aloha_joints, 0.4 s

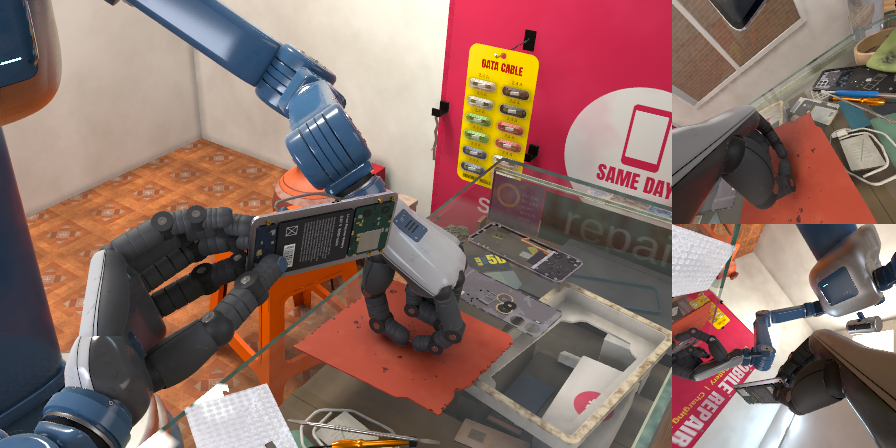R joints 55 25 -35 53 -36 97 -2, 846 -114 228, 33 91 26, -94 34 0, 1, tips 22 55 177, 30 77 178, 5 76 178, -18 75 173, -39 75 155. L joints 55 23 -56 85 23 -81 56, 894 105 0, 5 0 -100, -99 -15 -5, 0, tips 24 -53 155, 26 -79 157, 9 -63 91, -14 -59 82, -31 -59 74. Torso joints 451. Camera 1224 -500 603, -51 68 -53, 80 60 1
[0.966, 0.394, -0.977, 1.484, 0.396, -1.406, 0.982, 0.00, 0.024, -0.053, 0.155, 0.026, -0.079, 0.157, 0.009, -0.063, 0.091, -0.014, -0.059, 0.082, -0.031, -0.059, 0.074, 0.959, 0.428, -0.608, 0.916, -0.623, 1.699, -0.031, 0.00, 0.022, 0.055, 0.177, 0.030, 0.077, 0.178, 0.005, 0.076, 0.178, -0.018, 0.075, 0.173, -0.039, 0.075, 0.155, 0.451]

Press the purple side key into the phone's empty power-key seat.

[0.973, 0.394, -0.971, 1.492, 0.402, -1.422, 0.978, 0.00, 0.025, -0.057, 0.153, 0.027, -0.076, 0.155, 0.009, -0.064, 0.092, -0.015, -0.060, 0.082, -0.030, -0.058, 0.074, 0.958, 0.428, -0.606, 0.918, -0.621, 1.698, -0.033, 0.00, 0.021, 0.082, 0.166, 0.029, 0.062, 0.172, 0.006, 0.070, 0.175, -0.017, 0.072, 0.172, -0.039, 0.075, 0.155, 0.451]
